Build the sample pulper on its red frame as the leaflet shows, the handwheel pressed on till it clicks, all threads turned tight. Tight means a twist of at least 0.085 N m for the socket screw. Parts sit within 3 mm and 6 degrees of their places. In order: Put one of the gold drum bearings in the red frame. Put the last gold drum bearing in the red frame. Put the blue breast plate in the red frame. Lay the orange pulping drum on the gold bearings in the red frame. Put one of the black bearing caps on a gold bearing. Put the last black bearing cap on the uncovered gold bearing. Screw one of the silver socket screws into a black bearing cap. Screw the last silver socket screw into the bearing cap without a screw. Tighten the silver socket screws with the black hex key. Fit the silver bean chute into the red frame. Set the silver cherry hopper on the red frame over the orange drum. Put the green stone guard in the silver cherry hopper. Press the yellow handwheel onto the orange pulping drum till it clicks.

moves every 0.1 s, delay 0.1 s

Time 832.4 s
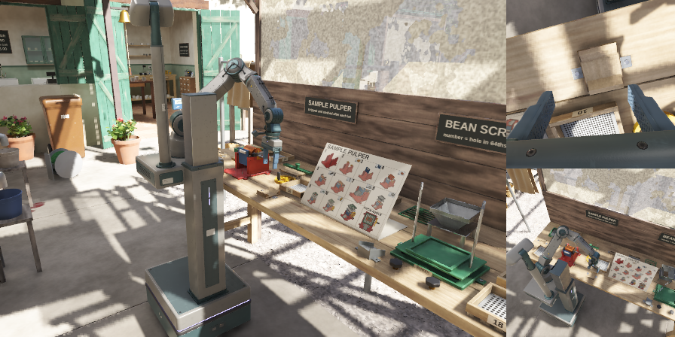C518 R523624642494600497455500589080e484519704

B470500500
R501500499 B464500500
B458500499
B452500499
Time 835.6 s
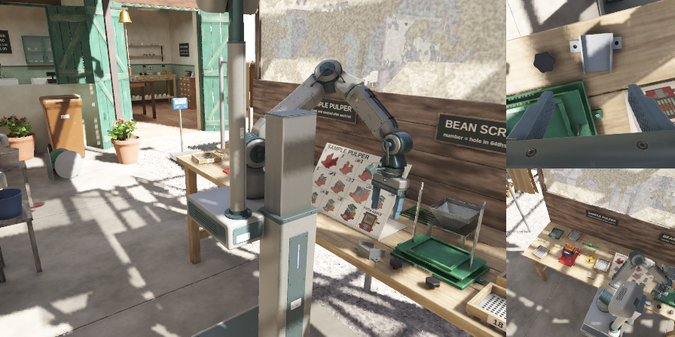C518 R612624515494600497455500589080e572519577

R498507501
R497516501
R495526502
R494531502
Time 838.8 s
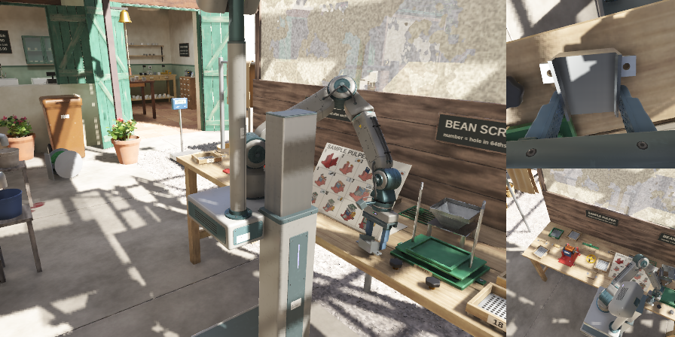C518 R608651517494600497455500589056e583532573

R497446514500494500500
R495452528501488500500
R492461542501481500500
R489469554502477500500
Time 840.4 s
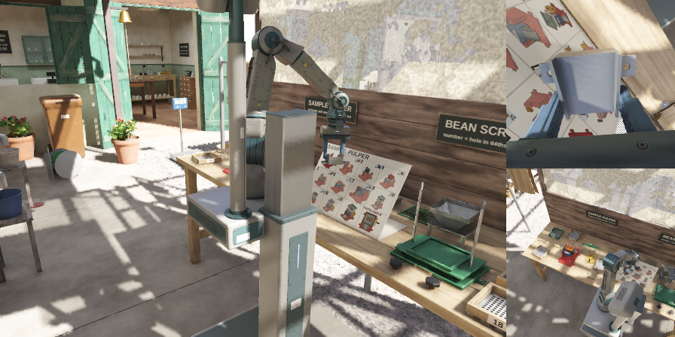C518 R583599597498600499400498493056e516490581

R471478556501477500500
R469480557501477500500
R468482556501477500500
R466487555501477499500
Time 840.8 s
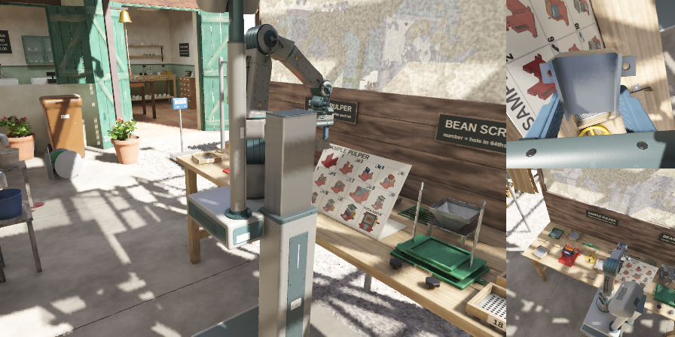C518 R571591620499600500408499460056e511488574

R465493555501477499500
R463502554500477499500
R462508553500477499500
R461513553501477499500
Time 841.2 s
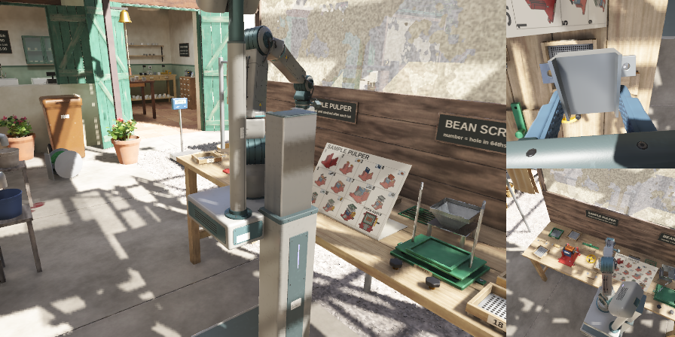C518 R556589642501600500426501433056e507489580

R460515552501477500500
R459517550501477500500
R458518549501477499500
R456518547501477499500
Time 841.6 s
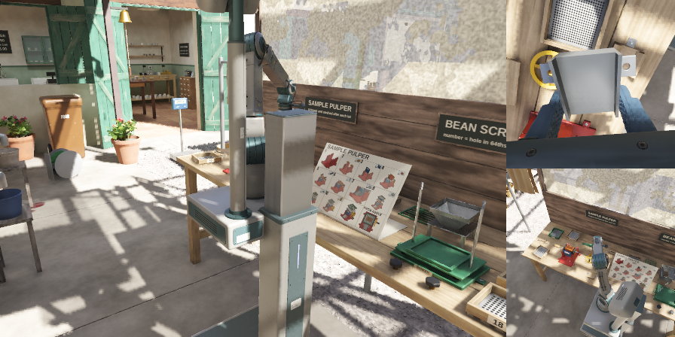C518 R539595664501600501453502412056e501494594

R455517546500477499500
R455517545500477499500
R454517544500477498500
R452517542501477498500
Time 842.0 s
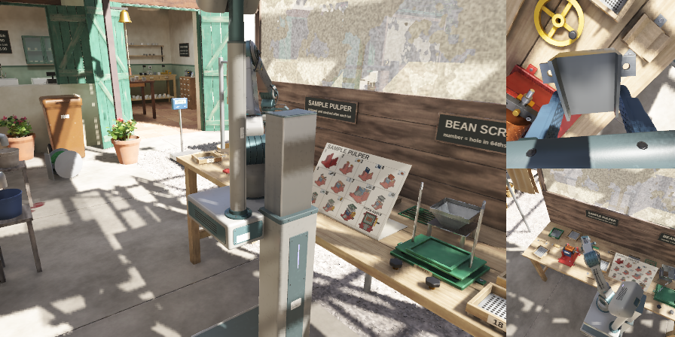C518 R521603683503600502484502401056e495500607

R451517541501477499500
R451517540500477499500
R451517538500477499500
R450519536500477499500
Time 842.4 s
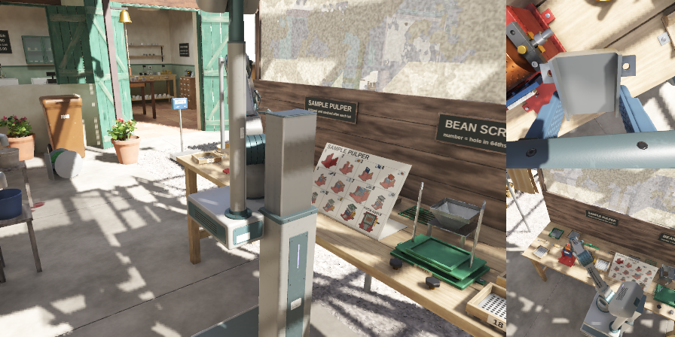C518 R500610700504600503518502402056e488510619

R451521533500478498500
R457529529500480498500
R464537523500483499500
R474547516500488500500
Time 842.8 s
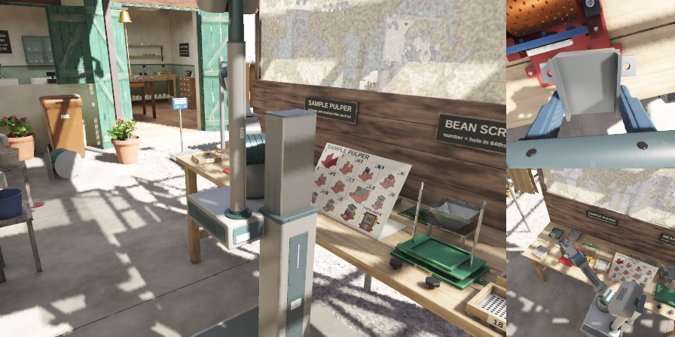C518 R481621713506600503547500412056e481523630

R481553511500492500500
R488549507501495500500
R493537505501496500500
R497519502
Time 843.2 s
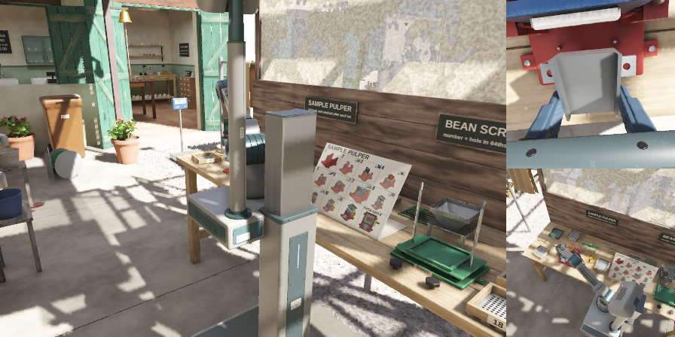C518 R474641717505600504556500417056e477537638

hold
hold
hold
R501500500
hold
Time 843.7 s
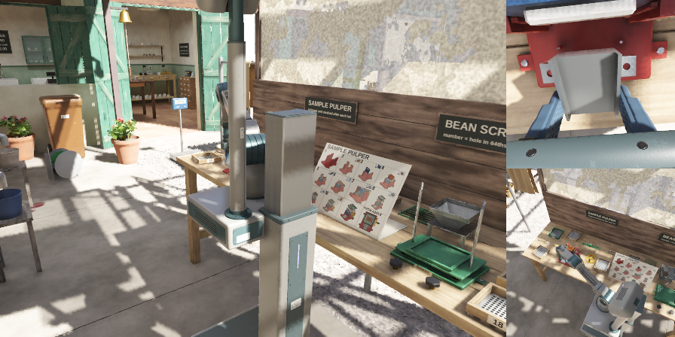C518 R473644718505600504557501418056e476540640

hold
R501500500
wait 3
R502504500
R503508500499499500500
R504513500
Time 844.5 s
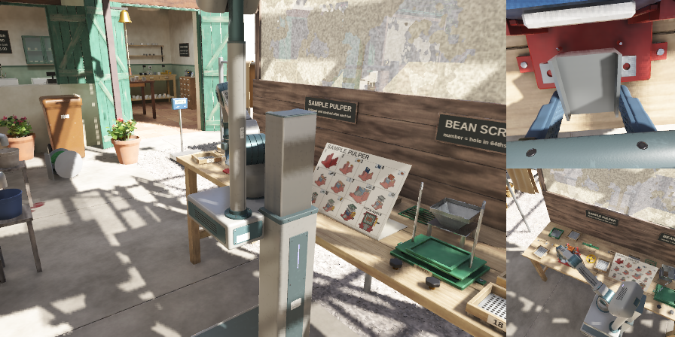C518 R474645718505600504557501418056e476541640

R503514500
R502512500
R501508500
R500504500
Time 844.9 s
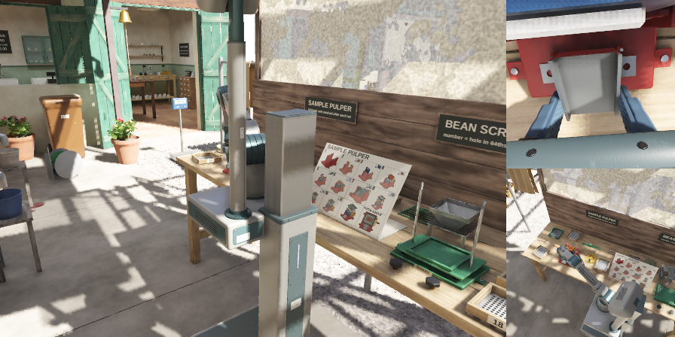C518 R475650718505600503558500419056e477544642

hold
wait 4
R500499500
hold
R499499500
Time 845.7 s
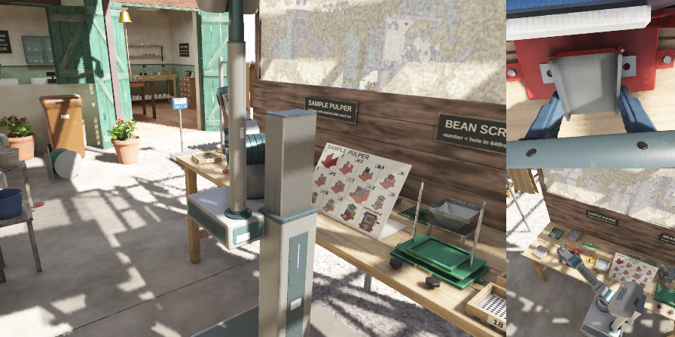C518 R475652718505600503558500418056e477545642

hold
R500499500
hold
R502500501
R504501503
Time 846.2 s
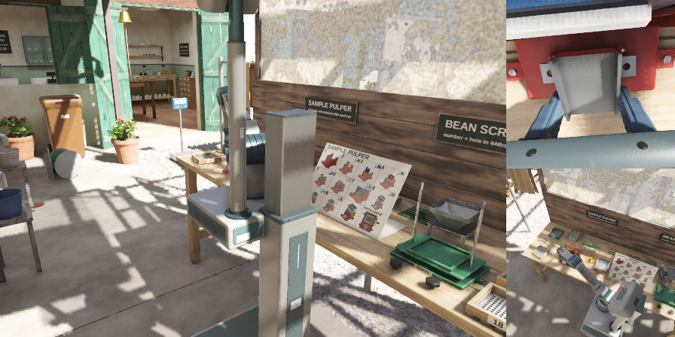C518 R475651718505600503558500418056e477544642

R506502505
R507503505
R506504504500500501500
R504504502
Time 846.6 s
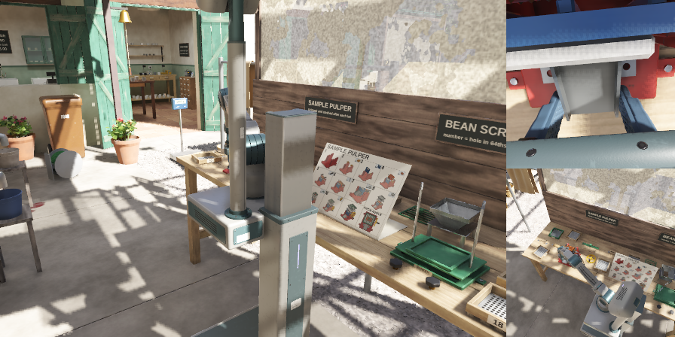C518 R477653720505600503558500418056e478546643

R502503501
R501503500
R500504501
R500504500
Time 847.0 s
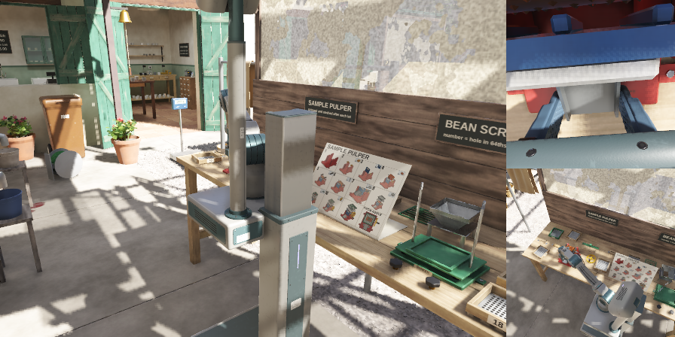C518 R478654720504600503558500418056e479548644

R500503500
hold
hold
R500502500
R500505500
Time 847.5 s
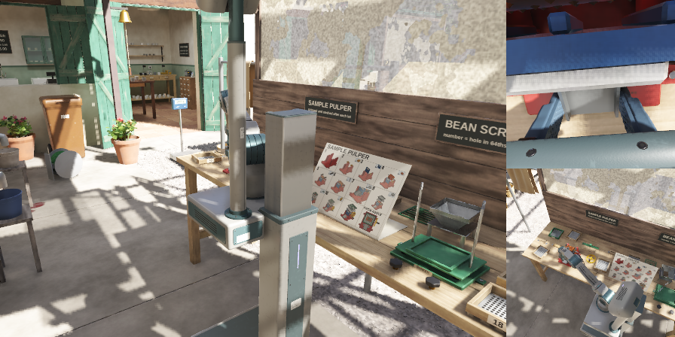C518 R478655720504600503558500418056e479548645

R500507500
R501506500
hold
hold
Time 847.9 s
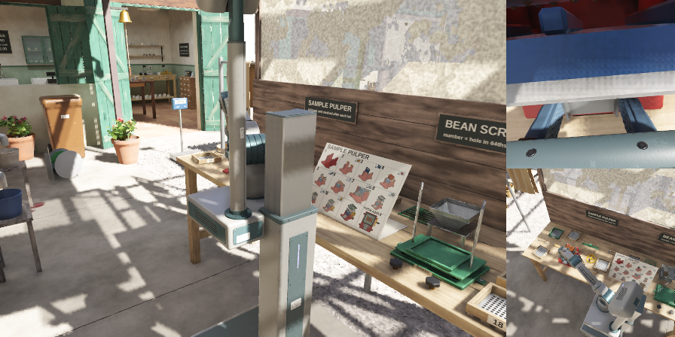C518 R478657720505600503558500418056e479550645

R500502500500500500511
hold
R500502500500500501500
hold
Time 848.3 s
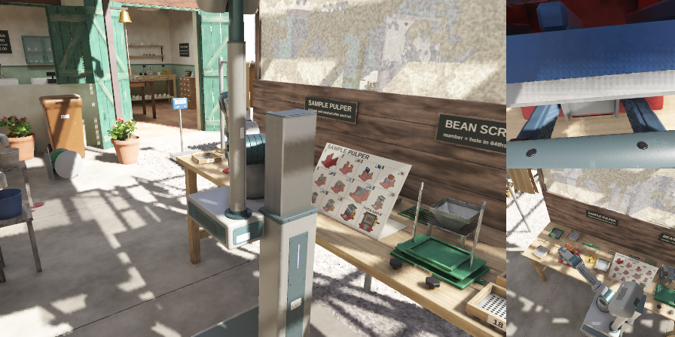C518 R478658720505600503558499418067e478550645

R500496500
R500489500
R500481500
R500474500
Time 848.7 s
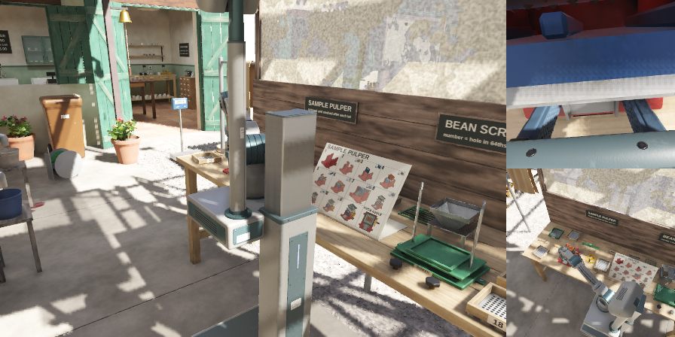C518 R478656720504600503558500418067e479549645

R502468498
R505463495500501500500
R512458489500502500500e509466485
R519453482500504500500e513459479
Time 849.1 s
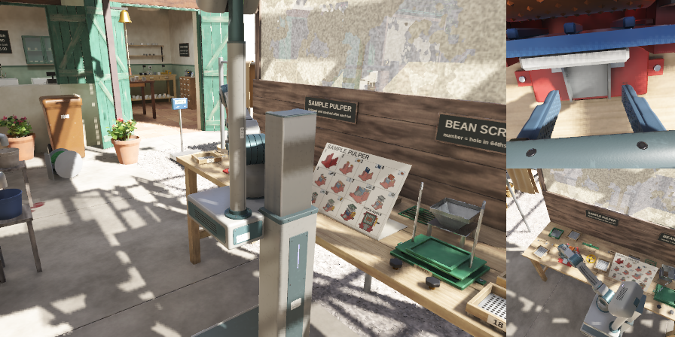C518 R479644719504600503558500418067e480541641

R527451475500506500500
R533454469500507500500
R538461464499508500500
R543469460499509501500
